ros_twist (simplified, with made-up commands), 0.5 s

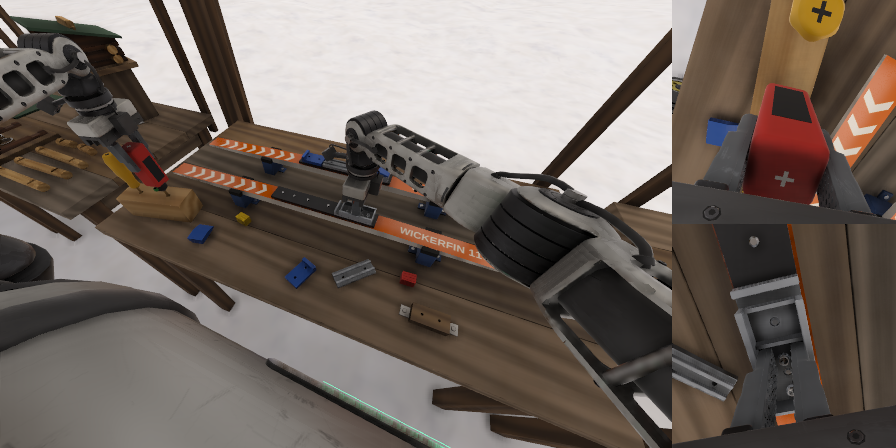R 482 127 96, 0 0 -100, 100 3 0, 13. L 348 647 188, 0 0 -100, 97 25 0, 42. Base. Head 23 52. Camera 110 29 518, 57 24 -78, 39 -92 0

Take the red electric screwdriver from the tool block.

right_twist: {linear: {x: -0.001, y: -0.002, z: 0.048}, angular: {x: 0.00, y: 0.00, z: 0.00}}
right_gripper: {position: 0.013}
left_twist: {linear: {x: 0.001, y: -0.001, z: 0.091}, angular: {x: 0.00, y: 0.00, z: 0.00}}
left_gripper: {position: 0.028}
cmd_vel: {linear: {x: 0.000, y: 0.000}, angular: {z: 0.000}}
head: {pan: 0.00, tilt: 0.00}
